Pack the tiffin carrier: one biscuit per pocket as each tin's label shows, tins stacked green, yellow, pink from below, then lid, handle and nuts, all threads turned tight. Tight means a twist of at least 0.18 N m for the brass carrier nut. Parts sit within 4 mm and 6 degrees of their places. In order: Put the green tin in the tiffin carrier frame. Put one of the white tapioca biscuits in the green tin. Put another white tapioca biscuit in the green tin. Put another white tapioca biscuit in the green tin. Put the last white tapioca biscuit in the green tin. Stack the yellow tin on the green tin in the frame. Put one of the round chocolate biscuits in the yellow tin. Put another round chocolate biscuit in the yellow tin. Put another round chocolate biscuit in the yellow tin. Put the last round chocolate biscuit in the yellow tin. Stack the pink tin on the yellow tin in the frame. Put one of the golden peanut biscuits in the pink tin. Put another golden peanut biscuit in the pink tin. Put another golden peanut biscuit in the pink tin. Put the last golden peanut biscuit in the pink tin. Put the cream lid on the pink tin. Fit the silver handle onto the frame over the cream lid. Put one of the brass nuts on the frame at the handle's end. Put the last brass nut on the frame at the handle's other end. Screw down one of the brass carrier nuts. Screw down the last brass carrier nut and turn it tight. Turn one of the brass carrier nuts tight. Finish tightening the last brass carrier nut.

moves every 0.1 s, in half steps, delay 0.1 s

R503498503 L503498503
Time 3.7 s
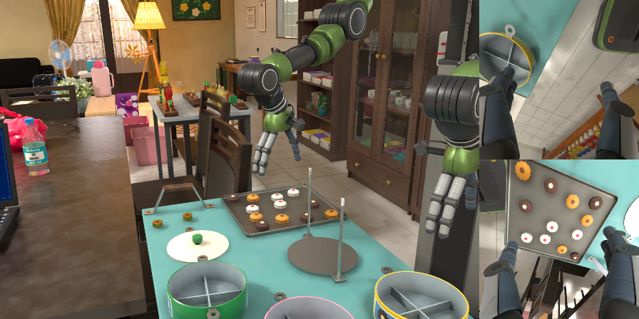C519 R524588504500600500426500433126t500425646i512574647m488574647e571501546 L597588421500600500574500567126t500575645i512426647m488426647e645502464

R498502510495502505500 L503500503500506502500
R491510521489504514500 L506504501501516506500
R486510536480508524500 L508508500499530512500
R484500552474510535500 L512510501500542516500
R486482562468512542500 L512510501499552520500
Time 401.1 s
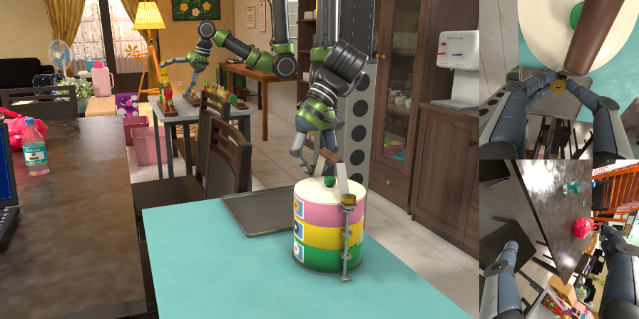C519 R432552671420559494441420495126t500425646i512574647m488574647e544543681 L540578467501600500405501470013t500517644i512489646m488484646e563542556

Lt500472485i500520490m500526487
hold
hold
hold
hold
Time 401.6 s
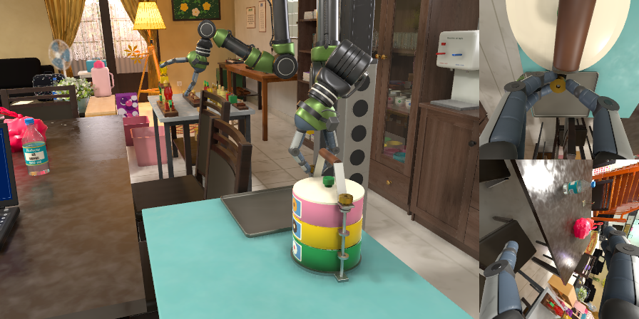C519 R433552671420559494441420495126t500425646i512574647m488574647e544543681 L540578467500600500402500479013t500517644i512489646m488484646e563541555

hold
hold
hold
hold
hold
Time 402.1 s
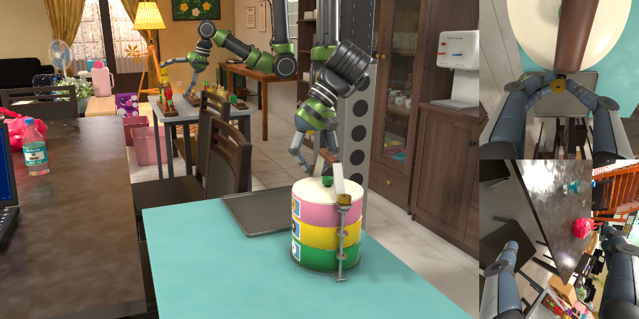C519 R433552671420559494441420495126t500425646i512574647m488574647e544543681 L540578467500600500402500479013t500517644i512489646m488484646e563541554

Lt500485494i500511496m500514494
L500496502500496502500t500501500i500500501m500501500
L500498502500464502500t500501500i500498500m500499500
L500498502500426500500t500502500i500497500m500498500
L502500502500394500500t500503500i500496500m500497500
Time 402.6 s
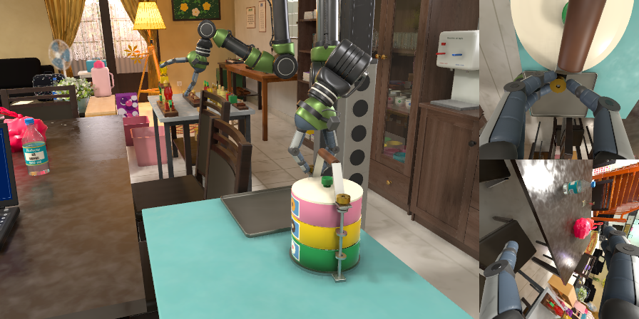C519 R433552671420559494441420495126t500425646i512574647m488574647e544543681 L540578467500600500406500466018t500519644i512487646m488481647e563542556

L502498502500384500500t500505500i500491500m500496500
L502496500498410502500t500505501i500490500m500496500
L500496500496446501500t500502501i500493501
Lt500501501
hold
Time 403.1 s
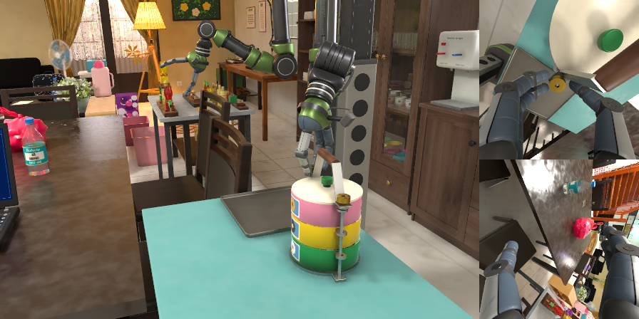C519 R432552671420559494441420495126t500425646i512574647m488574647e544543681 L540578467500600500437500423030t500524645i512477647m488477647e563543563

hold
hold
L501498504
L503500507
hold
hold
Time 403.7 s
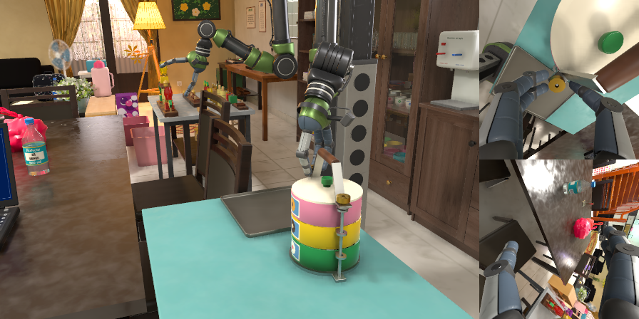C519 R432552671420559494441420495126t500425646i512574647m488574647e544543681 L540578467500600500437500422030t500524645i512476647m488476647e563543564

hold
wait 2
Lt500499500i500503500m500502500
Lt500495500i500506500m500505500
Lm500505500
Lt500501500i500506500m500505500
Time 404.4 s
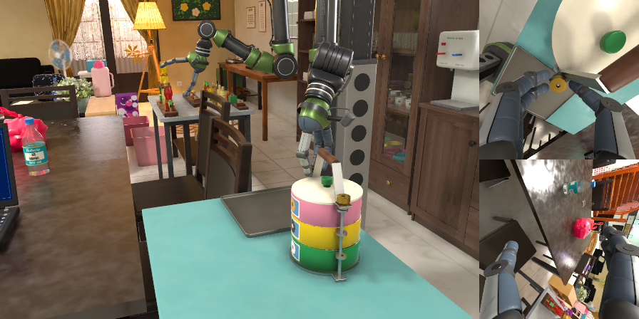C519 R432552671420559494441420495126t500425646i512574647m488574647e544543681 L540578467500600500437500422025t500522646i512480647m488479647e563543564

Lt500502500i500506500m500505500
Li500506500m500505500
Li500501499m500502500
Lt500493498i500505498m500504498
Lt500482493i500513494m500512495
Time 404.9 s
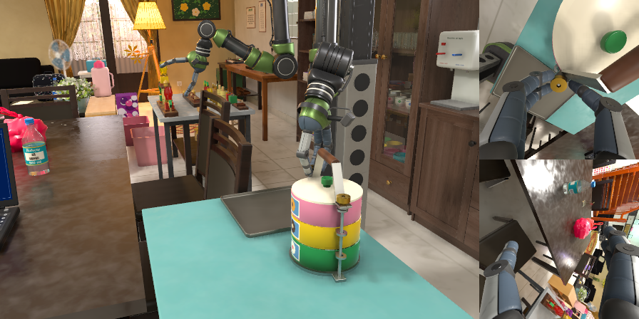C519 R433552671420559494441420495126t500425646i512574647m488574647e544543681 L540578467500600500437500422022t500523646i512484647m488484647e563543564

Lt500472487i500521490m500520490
Lt500471484i500525487m500524488
Lt500473485i500524488
Lt500473486m500524489
L502496502500526500500
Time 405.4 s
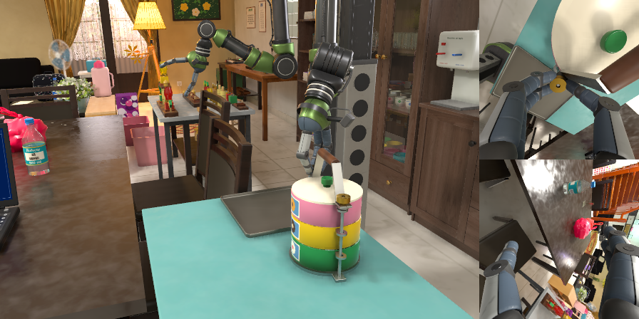C519 R432552671420559494441420495126t500425646i512574647m488574647e544543681 L540579467500600500437500422013t500517643i512487645m488485646e563543564

L502496502500566500500
L502496502500574500500
L502496500500556502500t500476489i500521491m500521491
L502496498500530502500t500474487i500524489m500522490
L502496498i500525488
